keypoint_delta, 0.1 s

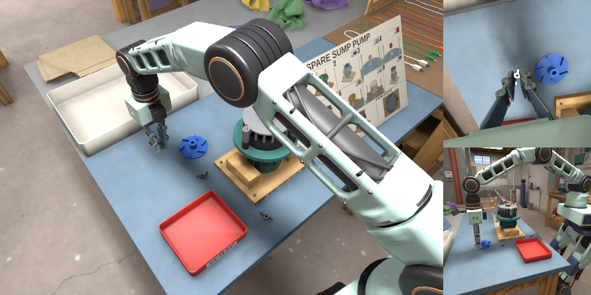R -196 657 576, 0 100 0, 73 0 68, 12. Base. Camera 724, -2 76 65, 100 3 0

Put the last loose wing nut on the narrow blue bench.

R488532499502499505495499499
